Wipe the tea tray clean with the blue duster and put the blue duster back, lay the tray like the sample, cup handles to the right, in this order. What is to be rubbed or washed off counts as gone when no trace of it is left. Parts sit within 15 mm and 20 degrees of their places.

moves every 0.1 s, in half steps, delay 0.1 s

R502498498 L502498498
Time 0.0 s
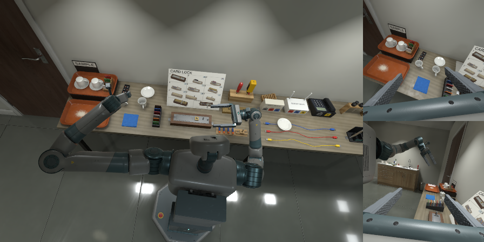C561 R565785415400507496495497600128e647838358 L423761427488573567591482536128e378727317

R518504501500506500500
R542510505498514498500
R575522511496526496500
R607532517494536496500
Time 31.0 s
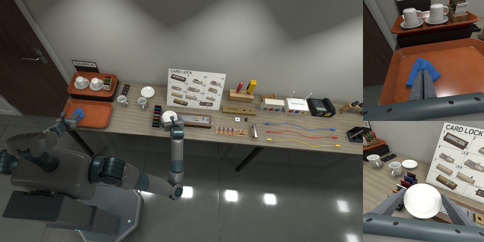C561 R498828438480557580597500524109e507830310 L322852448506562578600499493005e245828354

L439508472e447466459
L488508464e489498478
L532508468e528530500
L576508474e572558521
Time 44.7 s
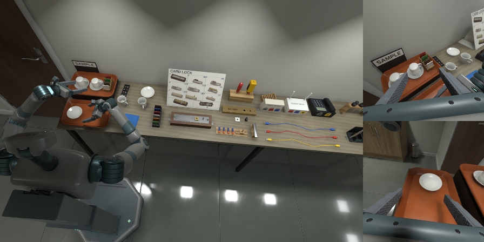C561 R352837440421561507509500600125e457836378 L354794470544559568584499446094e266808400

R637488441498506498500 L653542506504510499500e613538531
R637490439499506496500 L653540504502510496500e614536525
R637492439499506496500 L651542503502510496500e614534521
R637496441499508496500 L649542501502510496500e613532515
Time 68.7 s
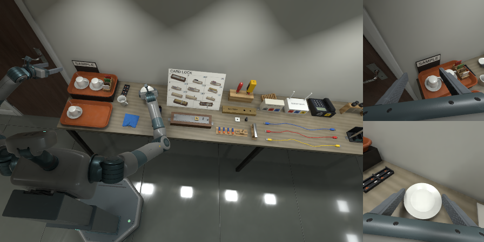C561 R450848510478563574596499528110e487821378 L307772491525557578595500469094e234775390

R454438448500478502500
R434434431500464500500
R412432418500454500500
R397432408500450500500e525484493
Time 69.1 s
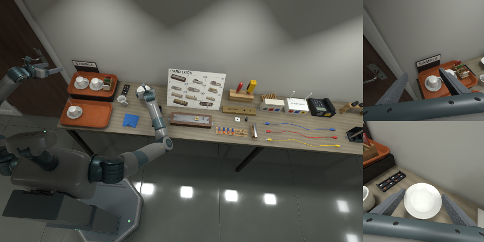C561 R441839501468563571591499542110e492819376 L307772491525557578595500469094e234775390

R385436405500450502500
R379440404500452500500
R373448405500454500500
R367454406500454500500
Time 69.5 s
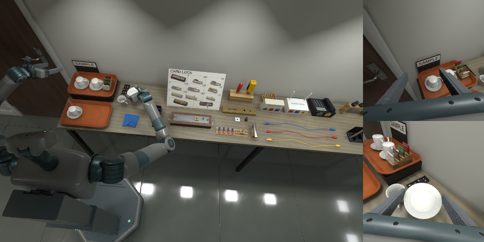C561 R423830487451563560577499564110e494817376 L307772491525557578595500469094e234775390

R362464410500456502500
R360470413500456502500
R357478417500456502500
R357486421500456500500
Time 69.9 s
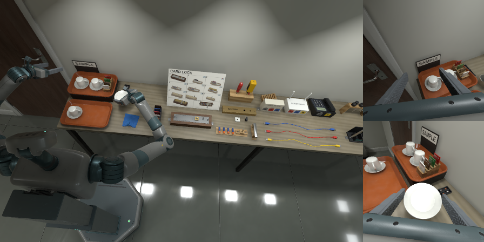C561 R402825473438563547560500580110e490817379 L307772491525557578595500469094e234775390

R354494425500456500500
R354500427500454500500
R354510431500452500500
R355518435500452500500
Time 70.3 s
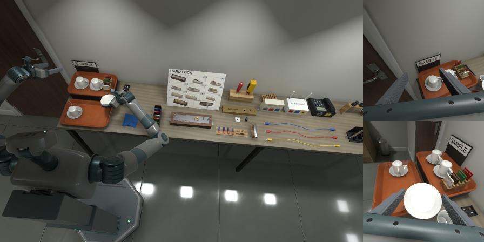C561 R379825462429563531539499592110e481818386 L307772491525557578595500469094e234775390

R359526439500450500500e406510544
R366534446500452502500
R379540456500460502500
R395542466500472500500
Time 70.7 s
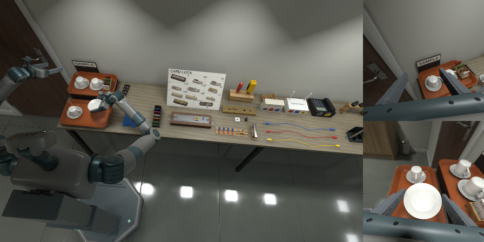C561 R357830454423563511514500599110e466820392 L307772491525557578595500469094e234775390

R424540476500484500500
R450536483500490500500
R475524491
R489512494
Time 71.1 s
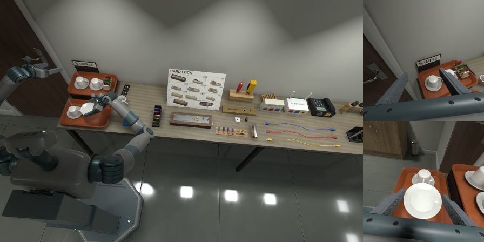C561 R347836451423563505507500600110e459821393 L307772491525557578595500469094e234775390

hold
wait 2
R502498498
hold
hold
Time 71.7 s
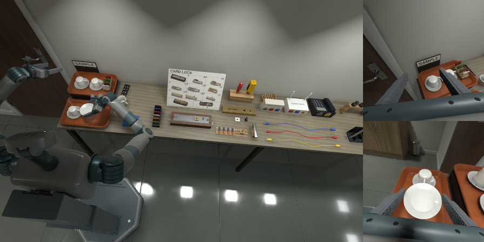C561 R346837451423563505506500600110e458822393 L307772491525557578595500469094e234775390

R504498499
hold
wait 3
R502520496
R503544494
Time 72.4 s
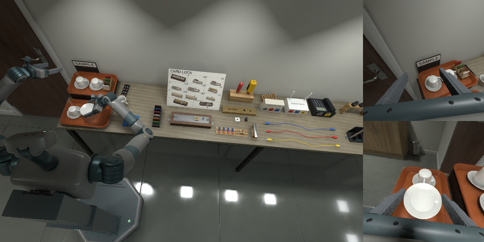C561 R346838451423563505506500600110e458822393 L307772491525557578595500469094e234775390

R503564494
R503568494
R502560496
R502550496
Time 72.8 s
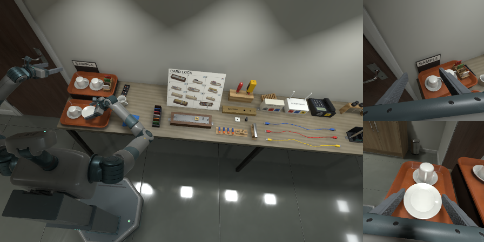C561 R347848450422563505506500600110e458826389 L307772491525557578595500469094e234775390

R500532498
hold
hold
hold
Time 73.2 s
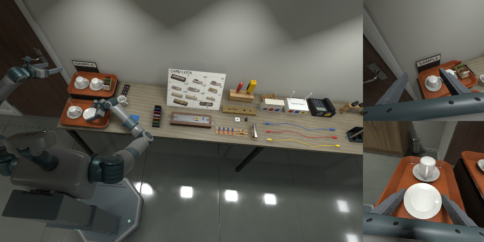C561 R346852450423563505506500600110e458827388 L307772491525557578595500469094e234775390

R502498496500500500516
hold
hold
R502498498
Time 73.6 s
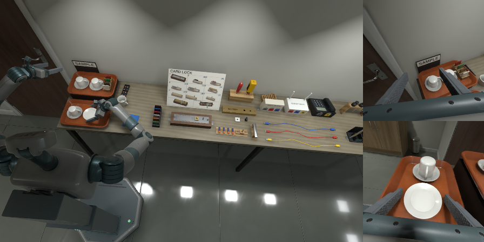C561 R346852450423563505506500600126e458827388 L307772491525557578595500469094e234775390

R502496498 L504498497
R508482499 L517506494500504500500
R519466496500502500500 L531516492502510500500
R535454494500508500500 L550528488502516498500
R554452489500512500500 L566538486504520499500
R579448480500516500500e568500472 L587550481504522499500
